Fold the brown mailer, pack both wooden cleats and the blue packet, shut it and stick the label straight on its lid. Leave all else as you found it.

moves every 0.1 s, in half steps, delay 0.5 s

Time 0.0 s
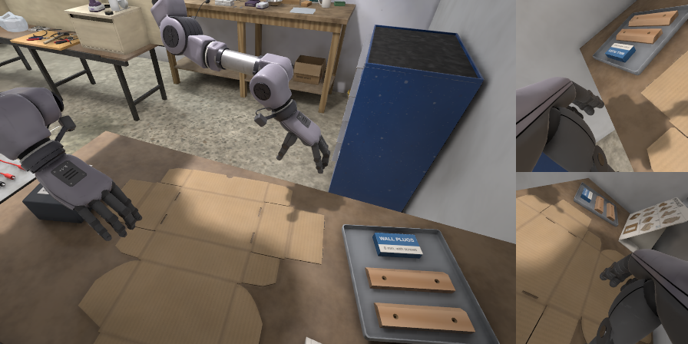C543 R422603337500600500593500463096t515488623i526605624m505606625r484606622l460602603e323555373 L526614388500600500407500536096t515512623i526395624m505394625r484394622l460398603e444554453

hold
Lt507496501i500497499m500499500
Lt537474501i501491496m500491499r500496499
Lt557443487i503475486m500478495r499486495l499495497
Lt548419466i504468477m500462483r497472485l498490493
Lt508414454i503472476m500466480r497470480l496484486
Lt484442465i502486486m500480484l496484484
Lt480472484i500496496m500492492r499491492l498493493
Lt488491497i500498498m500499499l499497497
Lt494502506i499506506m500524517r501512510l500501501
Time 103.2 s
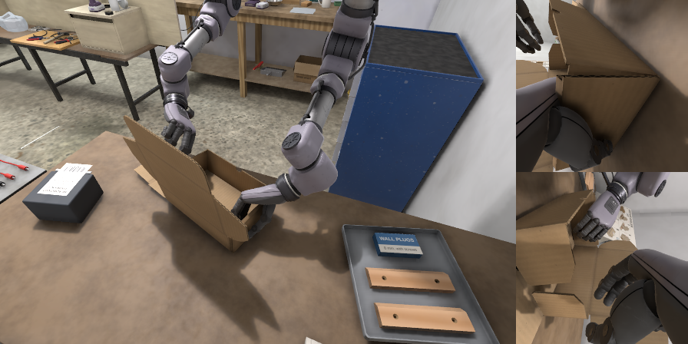C543 R440608387460559430576479438031t514524624i523570625m505570625r489540566l473538559e470539495 L491631345466574442584496446004t513462623i521443624m505442625r488442621l469438609e550552423

L499514501518500490500
L499516501518500490500
L499516501520500488500
L499516501518500487500
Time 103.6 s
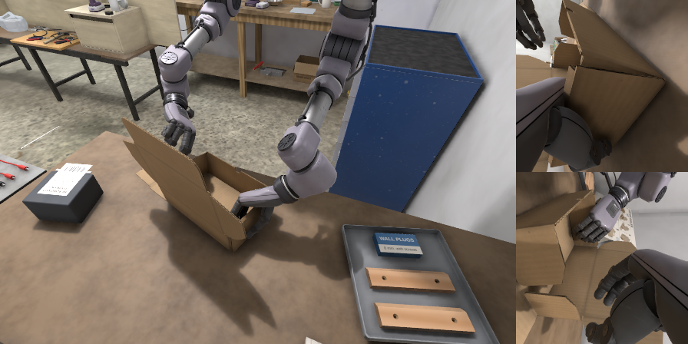C543 R440608387460559430576479438031t514524624i523570625m505570625r489540566l473538559e470539495 L491631345469581450584498445004t512461622i521443623m505442624r488441621l469438609e548553420

L499516501517498488500
L500516503513498493500
hold
hold
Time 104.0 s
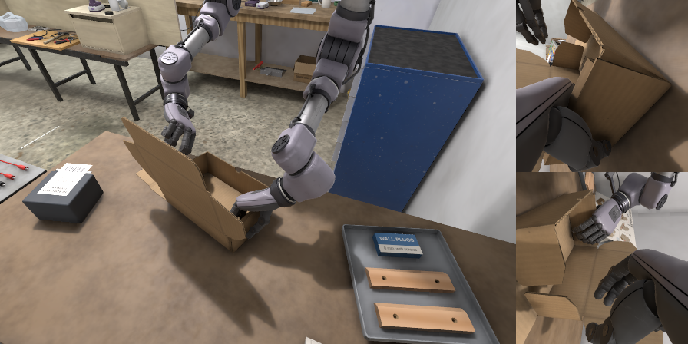C543 R440608387460559430576479438031t514524624i523570625m505570625r489540566l473538559e470539495 L491632345474588459583499445004t512461622i521443623m505442624r488441621l469438609e545553417

R515492487503492489500
R530484468502482477500
R537480455501478473500
R537482455501478473500
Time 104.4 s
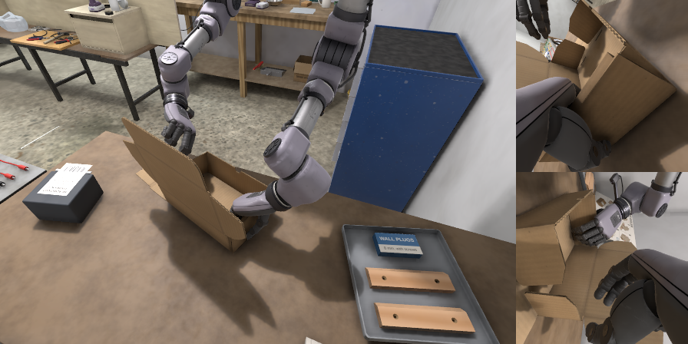C543 R440608386460559430576479438031t514524624i523570625m505570625r489540566l473538559e470539495 L491632344480593468583499445004t512461622i521443623m505442624r488440622l469438609e542554413

R540484453502478472500
R539486451502478472500
R541488451502478472500
R542488454502478472500
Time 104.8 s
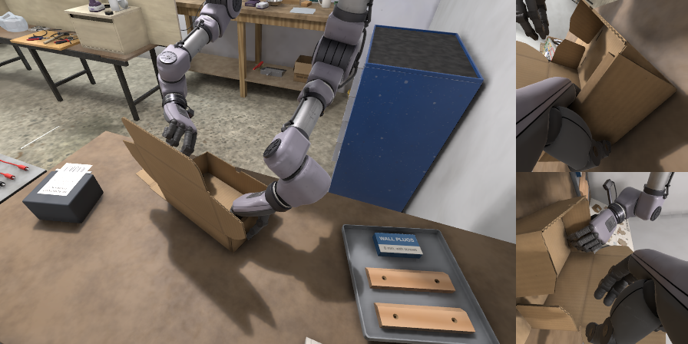C543 R444606383469563429578474443031t514524624i523570625m505570625r489540566l473538559e471540493 L491632344480593468583499445004t512461622i521443623m505442624r488440622l469438609e542554413

R546486455504478473500
R546486458504478473500
R550484457501478473500
R549484458499480475500
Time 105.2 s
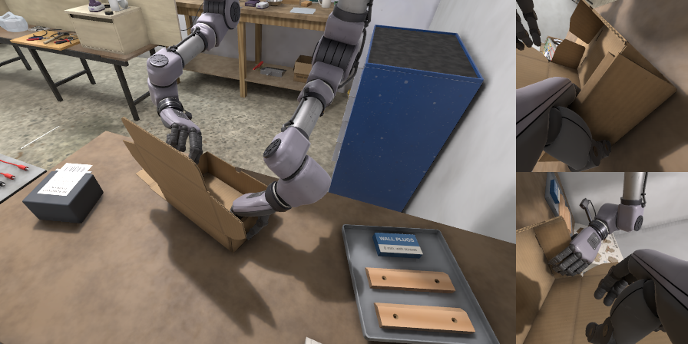C543 R453603373493567426579459455031t514524624i523570625m505570625r489540566l473538559e470545483 L491632344480593468583499445004t512461622i521443623m505442624r488440622l469438609e542554413

R533490471501486484500
R513496490501494493500
hold
hold
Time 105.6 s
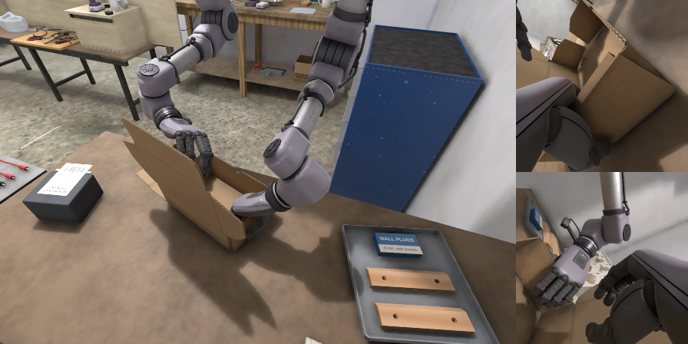C543 R463600363518568429576444466031t515524624i523570625m505570625r489540566l473538559e469550470 L491632344480593468583499445004t512461622i521443623m505442624r488440622l469438609e542554413

L501510504501500499500t506479491i499507497m500507498r500503499
L501506504499500499500t505486495i500503499m500505499
L501502504497500500500t504490497i500501500m500504499r500502499
L503498506497502503500t504494498i500499500m500503499
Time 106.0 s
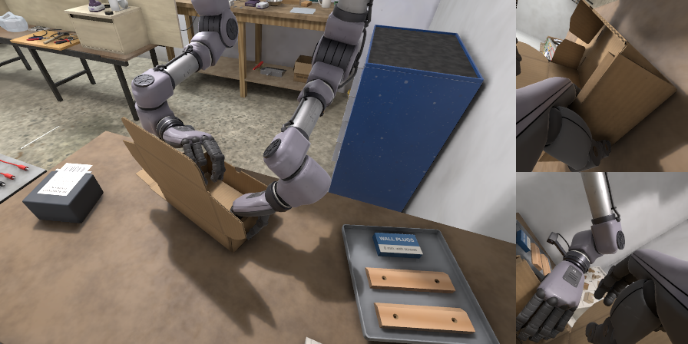C543 R471598357533565431571435473031t514524624i523570625m505570625r489540566l473538559e469552461 L491632344480593468583499445004t512461622i521443623m505442624r488440622l469438609e542554413

L503498506492502506500t503495499i500499500m500502499r500501500
L503498503483500509500t502497500i500499501m500502500
L501500501479500510500t501498500
L501500504478500512500t501500500i500498501l500499500
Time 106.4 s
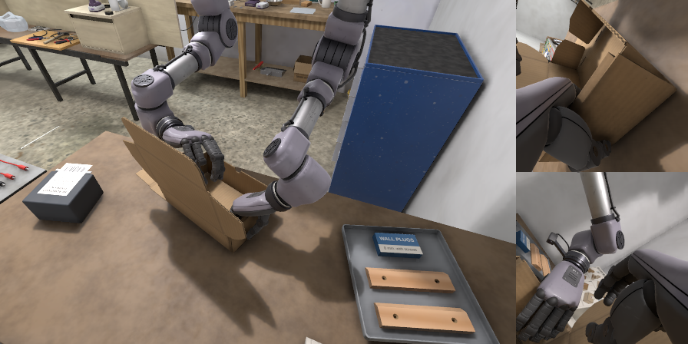C543 R471598357533565431571435473031t514524624i523570625m505570625r489540566l473538559e469552461 L491632344480593468583498445004t512461622i521443623m505441625r488440622l469438609e542554413

L503500503478500512500t500498500i500499500m500503499
L503502503479500513500
L503502503480502512500
L503502503480502509500t500498499
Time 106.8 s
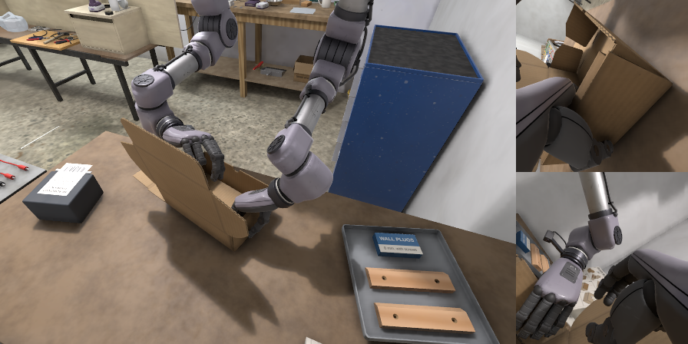C543 R471598357533565431571435473031t514524624i523570625m505570625r489540566l473538559e469552461 L491631345477589462583498444007t514462623i522441624m505441625r488440622l469438609e544553416

L501506504486500506500
L501512504493500504500r500501500
L503514503
L503516503
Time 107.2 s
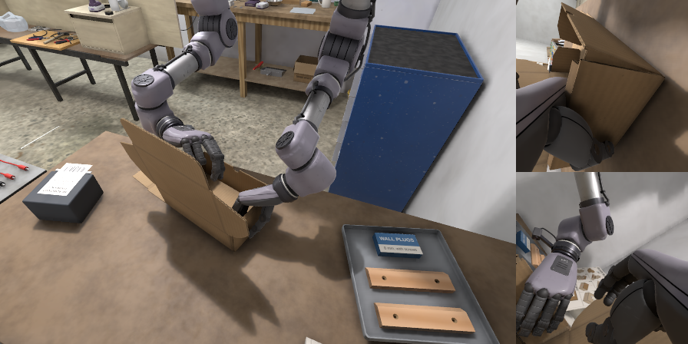C543 R471598357533565431571435473031t514524624i523570625m505570625r489540566l473538559e469552461 L491631345469580448583496444008t514464624i522439625m505441626r488441622l469438609e548552421

L501520504
L501522504t502498500r500501500
hold
hold
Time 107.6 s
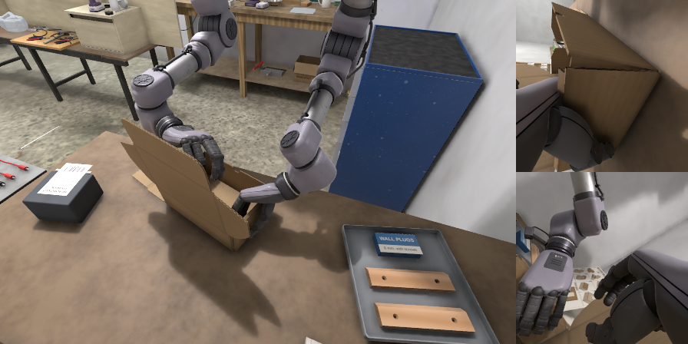C543 R471598357533565431571435473031t514524624i523570625m505570625r489540566l473538559e469551461 L491631345466574442583494445009t514465624i522439625m505442625r488441622l469437609e549552423

hold
hold
hold
L500512506494500506500t501494499i500502500m500502500r500501500
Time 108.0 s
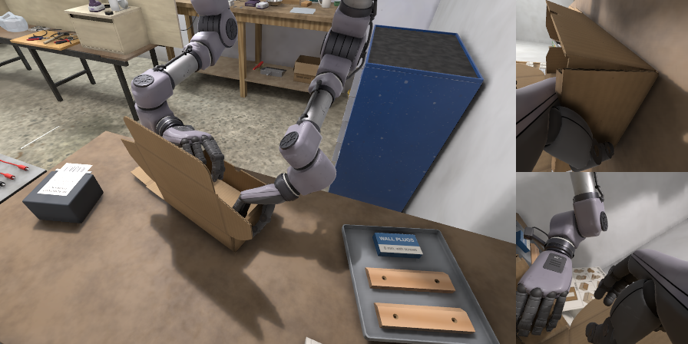C543 R471598357533565431571435473031t514524624i523570625m505570625r489540566l473538559e469551461 L491632345467575442583494445009t513465624i522439625m505443625r488442622l469437609e549552423

L502508507494498506500t501493498
L503504508494496506500
L504500510499496504500m500502499r500502499
L503498508510498498500
L500496500521500495500
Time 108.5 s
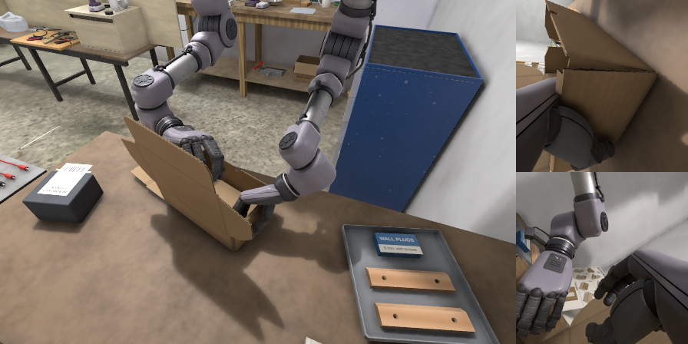C543 R471598357533565431571435473031t514524624i523570625m505570625r489540566l473538559e469552461 L492632345468576443583494445009t515465624i522440625m505442625r488443622l469437609e549552423

L497494494528500494500t501495499r500501500
L498494493531498491500t501494498
L500496494532500492500t501493498i500501500m500503499
L500496494532500495500r500502499
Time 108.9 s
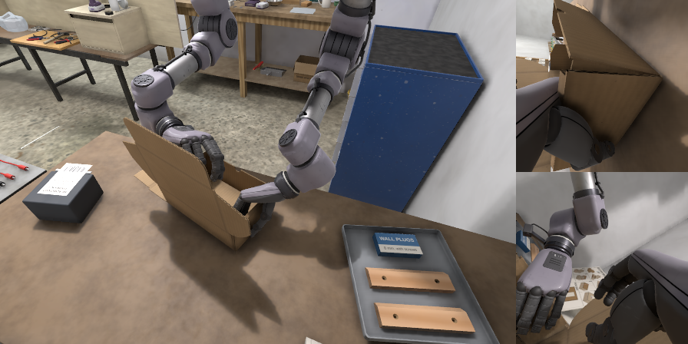C543 R471598357533565431571435473031t514524624i523570625m505570625r489540566l473538559e469552461 L492632346470577443585495448007t515464624i521441625m505442626r488443622l469437609e549552425

L501496493531502497500i500502499
L500496494530502498500t500495499m500504499
L500498497520500500500t500494498r500501500
hold
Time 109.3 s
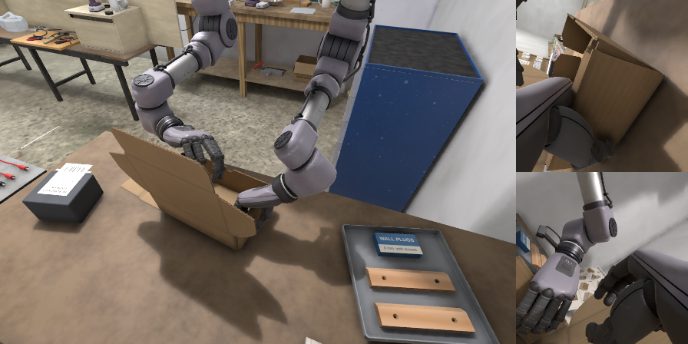C543 R471598357533565431571435473031t514524624i523570625m505570625r489540566l473538559e469552461 L492631346475588460585500448006t515463624i522441625m505443625r488443622l469437609e547553420

L501502501501500499500
hold
Lt500496499i500500501m500503499
hold
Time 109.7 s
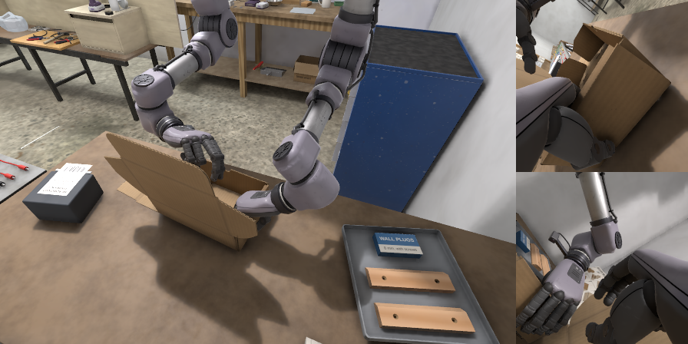C543 R471598357533565431571435473031t514524624i523570625m505570625r489540566l473538559e469552461 L492630346477595480585510448006t515464624i521442624m505443626r488443621l469437609e546554410

hold
L497500500
hold
hold
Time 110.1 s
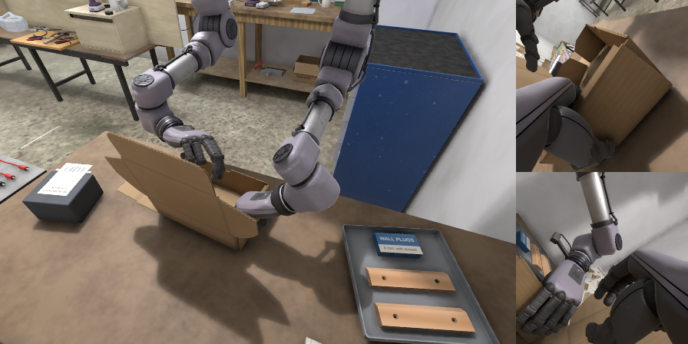C543 R471598357533565431571435473031t514524624i523570625m505570625r489540566l473538559e469552461 L492630346477596482585510448006t515463624i521442624m505443626r488443622l469437609e546554409

hold
hold
R499502499 L499502499
R497502497 L497502497 B498501500
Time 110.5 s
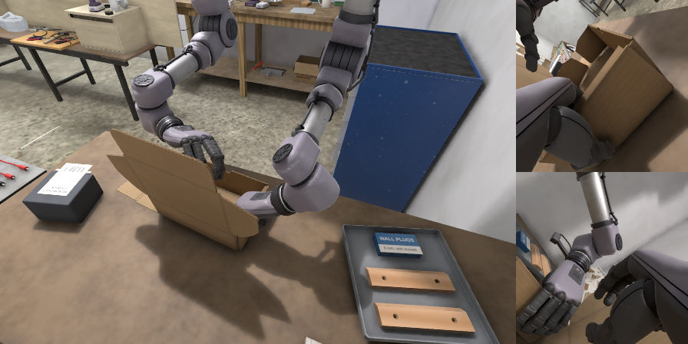C543 R471598357533565431571435473031t514524624i523570625m505570625r489540566l473538559e469552461 L492630346477596482585510448007t515464624i521441625m505443626r488443622l469437609e546554409

R494500494 L494500494 B497501500
R493500496 L493500493 B495502500
R490500493 L489500492 B494502500
R488500489 L487500490 B493503500
R487500488 L488500489 B492504500
R483500486 L486498486 B491504500
